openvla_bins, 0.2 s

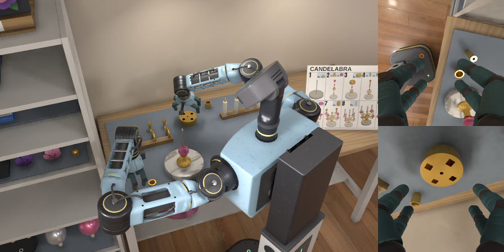R -7 -93 1836, 11 35 93, -98 -12 16, 90, tips 19 -53 131, 19 53 131, -19 52 132, -19 -52 132. L -196 196 1425, 3 74 68, -47 -59 66, 44, tips 18 30 131, 19 -30 131, -19 -30 131, -19 30 131. Base. Camera 1285, -3 -73 -68

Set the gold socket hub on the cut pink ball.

128 128 129 128 127 130 206 128 128 128 128 128 128 128 128 128 128 128 128 128 128 128 128 128 128 101 128 128 128 128 128 128 128 128 128 128 128 128 128 128 128
